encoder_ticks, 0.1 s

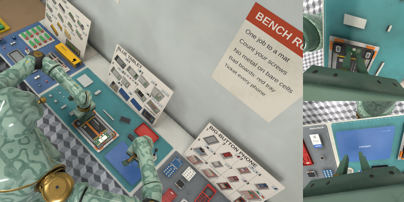R joints 102 64 -110 116 114 -91 72, 415 -308 82, -7 -1 -100, -12 99 0, 31. L joints 86 26 -100 109 102 -94 24, 409 74 32, 0 0 -100, 100 0 0, 17. Torso joints 296. Base. Camera 57 -499 1282, 48 27 -84, 68 -72 15
3211,2771,796,3367,3341,1009,2871,31,3028,2345,907,3291,3209,973,2320,17,296,0,0,2048

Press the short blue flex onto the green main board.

3209,2626,779,3213,3477,974,2901,31,3054,2377,912,3325,3234,961,2321,17,296,0,0,2048
